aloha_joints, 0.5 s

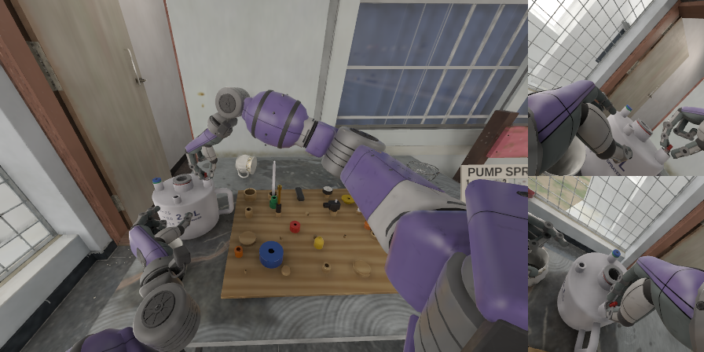R joints 117 58 -65 83 89 -72 -11, 620 -294 177, 0 -3 -100, 83 56 -2, 10, tips 15 32 124, 24 57 126, 6 57 125, -10 42 58. L joints 87 11 -83 106 -35 -75 158, 560 -159 148, 61 -78 -13, -79 -59 -19, 41, tips 15 -8 125, 15 -86 126, 6 -44 75, -10 -40 66. Torso joints 287. Base. Head -48 31. Camera 182 -67 443, 58 -64 -51, -74 -67 0
[1.516, 0.187, -1.447, 1.852, -0.604, -1.302, 2.752, 0.43, 0.015, -0.008, 0.125, 0.015, -0.086, 0.126, 0.006, -0.044, 0.075, -0.010, -0.040, 0.066, 2.049, 1.011, -1.140, 1.452, 1.557, -1.252, -0.195, 0.10, 0.015, 0.032, 0.124, 0.024, 0.057, 0.126, 0.006, 0.057, 0.125, -0.010, 0.042, 0.058, 0.287, 0.000, 0.000, 0.000, -0.838, 0.535]

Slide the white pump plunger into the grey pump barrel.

[1.516, 0.187, -1.447, 1.851, -0.604, -1.302, 2.752, 0.43, 0.015, -0.008, 0.125, 0.016, -0.085, 0.125, 0.006, -0.044, 0.075, -0.010, -0.040, 0.066, 2.087, 0.997, -1.124, 1.433, 1.563, -1.300, -0.194, 0.24, 0.015, 0.028, 0.124, 0.024, 0.066, 0.126, 0.006, 0.066, 0.125, -0.010, 0.040, 0.065, 0.287, 0.000, 0.000, 0.000, -0.836, 0.535]
